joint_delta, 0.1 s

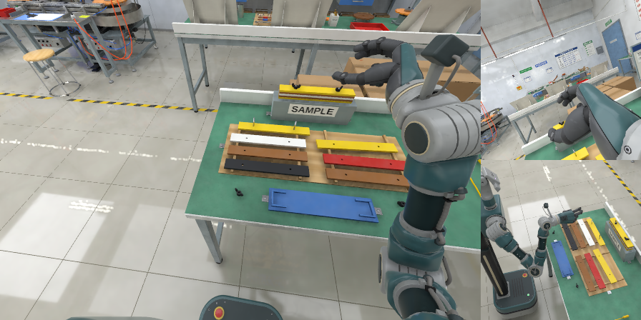R joints 33 27 -1 133 25 -73 76, 560 -151 388, 68 65 -33, 73 -58 37, 56, tips 15 10 124, 24 80 126, 6 82 125, -10 40 66, -21 39 60. Torso joints 663. Base. Camera 128 8 572, 62 10 -78, 16 -99 0

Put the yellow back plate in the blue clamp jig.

R519526453458530486450495t500504500i500499500m500497500r500500500l500500500
